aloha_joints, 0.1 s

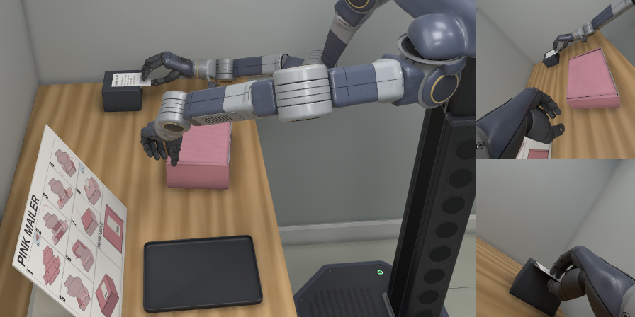R joints 47 29 -21 42 137 -39 -131, 649 -452 75, 85 -2 -53, 53 -1 85, 10, tips 15 35 124, 21 59 125, 4 60 125, -13 57 122, -27 59 109. L joints 22 98 -123 63 -28 40 122, 586 53 162, -4 -5 -100, -37 93 -3, 17, tips 15 -31 125, 21 -63 125, 4 -63 125, -13 -63 122, -27 -65 109. Torso joints 623. Base. Camera 558 1268 1080, -8 -79 -61, -99 10 1
[0.390, 1.716, -2.143, 1.108, -0.491, 0.692, 2.125, 0.18, 0.015, -0.031, 0.125, 0.021, -0.063, 0.125, 0.004, -0.063, 0.125, -0.013, -0.063, 0.122, -0.027, -0.065, 0.109, 0.819, 0.509, -0.364, 0.741, 2.396, -0.685, -2.281, 0.10, 0.015, 0.035, 0.124, 0.021, 0.059, 0.125, 0.004, 0.060, 0.125, -0.013, 0.057, 0.122, -0.027, 0.059, 0.109, 0.623, 0.000, 0.000, 0.000]

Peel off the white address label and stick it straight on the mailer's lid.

[0.390, 1.716, -2.143, 1.108, -0.491, 0.692, 2.125, 0.17, 0.015, -0.031, 0.125, 0.021, -0.063, 0.125, 0.004, -0.063, 0.125, -0.013, -0.063, 0.122, -0.027, -0.065, 0.109, 0.819, 0.509, -0.364, 0.741, 2.396, -0.685, -2.281, 0.03, 0.015, 0.038, 0.124, 0.021, 0.055, 0.125, 0.004, 0.055, 0.125, -0.013, 0.052, 0.122, -0.027, 0.054, 0.109, 0.623, 0.000, 0.000, 0.000]
